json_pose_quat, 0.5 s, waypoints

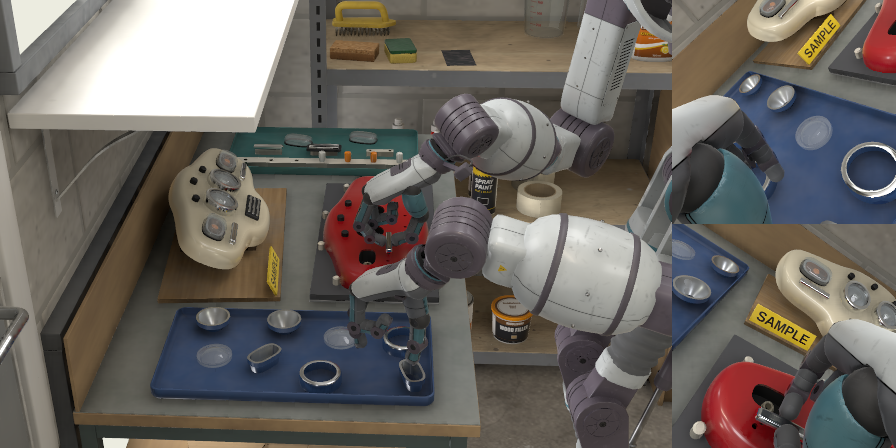R 458 87 68, 4 1 -100, 100 -5 4, 0, tips 24 44 133, 28 70 135, 9 56 79. L 457 386 67, -1 0 -100, -90 43 1, 41, tips 22 -16 153, 21 -100 155, 8 -54 93. Base. Camera 451 1592 925, 6 -88 -48, -100 -6 -1
{"right": {"position": [0.458, 0.087, 0.068], "rotation": [0.009, 0.725, 0.688, 0.019], "gripper": 0.000, "thumb": [0.024, 0.044, 0.133], "index": [0.028, 0.070, 0.135], "middle": [0.009, 0.056, 0.079]}, "left": {"position": [0.457, 0.386, 0.067], "rotation": [0.003, 0.535, -0.845, -0.003], "gripper": 0.041, "thumb": [0.022, -0.016, 0.153], "index": [0.021, -0.100, 0.155], "middle": [0.008, -0.054, 0.093]}, "base": [0.000, 0.000, 0.000]}

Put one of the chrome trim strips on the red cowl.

{"right": {"position": [0.458, 0.089, 0.065], "rotation": [0.009, 0.726, 0.687, 0.020], "thumb": [0.027, 0.052, 0.130], "index": [0.029, 0.063, 0.131]}, "left": {"position": [0.457, 0.386, 0.068], "rotation": [0.002, 0.535, -0.845, -0.002], "gripper": 0.042, "thumb": [0.022, -0.015, 0.153], "middle": [0.008, -0.054, 0.094]}}
